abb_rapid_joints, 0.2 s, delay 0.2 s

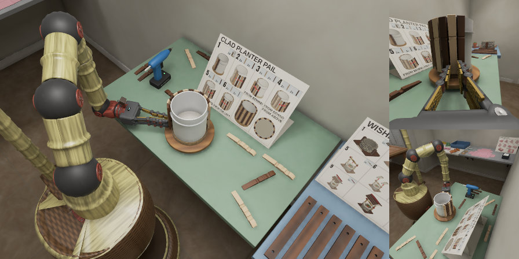R joints -52 35 32 112 -69 90 0, 419 77 70, 51 -86 -1, -86 -51 -1, 18. Torso joints 124. Base. Camera 23 -472 1001, 40 38 -83, 69 -72 0
MoveAbsJ [-51.8,35.2,32.0,112.0,-68.5,89.9,-0.1], vmax, fine, tool0;
g_MoveTo 18.4;
Set_torso [124.3];
Set_base [0.0,0.0,0.0];

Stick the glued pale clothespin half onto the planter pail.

MoveAbsJ [-51.4,35.2,32.1,112.0,-68.9,89.9,0.0], vmax, fine, tool0;
g_MoveTo 15.8;
